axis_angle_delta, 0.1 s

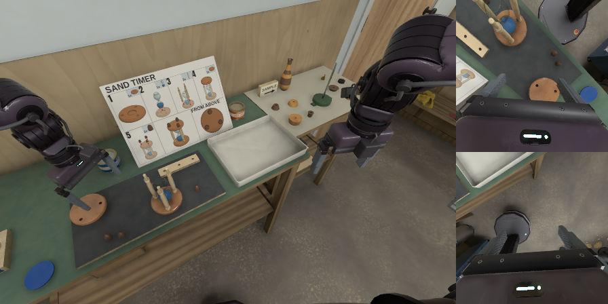R 398 -322 234, 0 0 -100, 0 -100 0, 110. L 489 286 133, -10 -20 -97, -87 50 -1, 110. Base. Camera 133 -12 635, 65 -10 -75, -15 -99 0

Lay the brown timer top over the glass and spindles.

right position: 0.0 0.0 0.0; rotation: 0.90 0.43 -0.02 0.1
left position: -0.6 4.3 -2.3; rotation: 0.32 -0.13 -0.94 5.9
base: 0.0 0.0 0.0
